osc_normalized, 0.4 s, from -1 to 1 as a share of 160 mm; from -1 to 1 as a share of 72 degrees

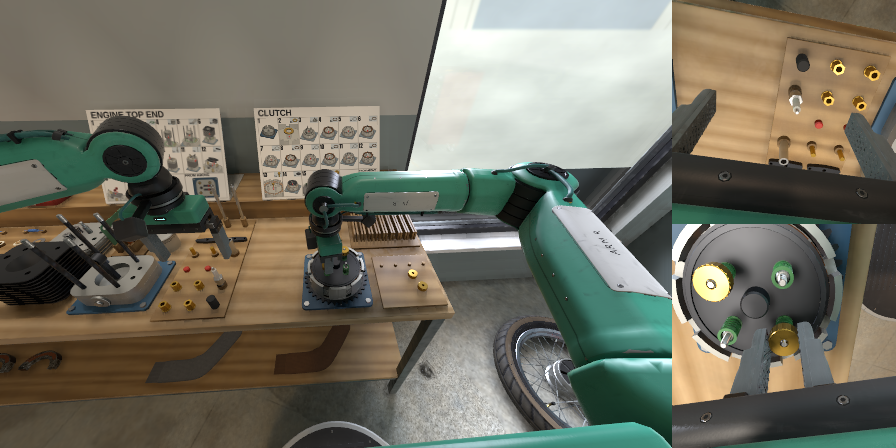R 498 -8 90, 0 0 -100, -99 -15 0, 23. L 452 250 201, 1 0 -100, 2 100 0, 110. Base. Camera 139 -5 530, 76 -5 -65, -7 -100 0

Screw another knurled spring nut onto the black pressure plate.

[-0.002, -0.014, 0.063, 0.000, 0.000, 0.000, 0.30, 0.000, 0.000, 0.000, 0.000, 0.000, 0.000, -0.99, 0.000, 0.000, 0.000]
